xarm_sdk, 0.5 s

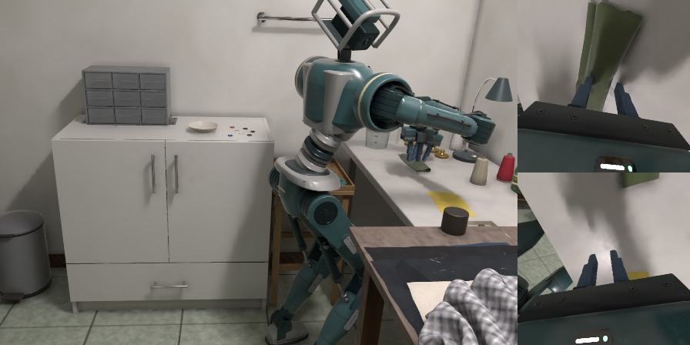R 365 -20 853, 1 0 -100, 95 -30 1, 24. L 536 143 787, -24 8 -97, 92 -29 -25, 41. Base. Camera -842 -1400 1416, 36 87 -35, 93 -37 4
right.set_servo_cartesian([365.4, -19.7, 852.5, 179.5, 0.1, 72.5])
right.set_gripper_position(188)
left.set_servo_cartesian([536.5, 143.0, 787.4, -165.4, -0.1, 72.3])
left.set_gripper_position(317)
base.move(0.0, 0.0, 0.0)

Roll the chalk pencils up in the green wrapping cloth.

left.set_servo_cartesian([543.5, 140.6, 788.1, -170.1, -0.2, 72.3])
left.set_gripper_position(414)
base.move(-0.1, 0.0, 0.0)
